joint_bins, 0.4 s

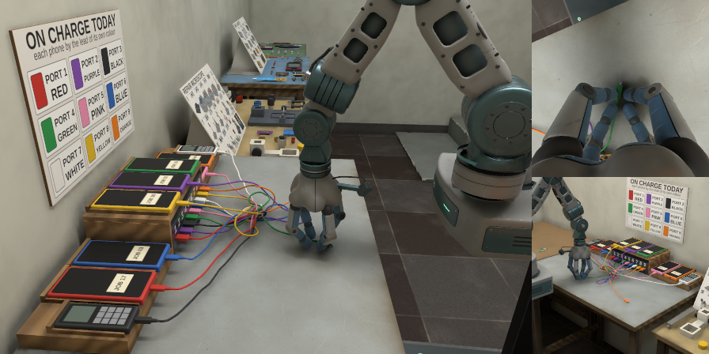R joints -62 72 30 128 5 24 -42, 419 69 21, -6 -7 -100, 86 50 -9, 21, tips 0 -20 157, 20 0 157, 0 20 157, -20 0 158. Torso joints 595. Base. Camera 433 862 530, 11 -90 -42, -99 -12 0

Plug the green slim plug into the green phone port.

128 127 129 127 128 128 129 33 128 128 128 128 128 128 128 128 128 128 128 128 128 128 128 128
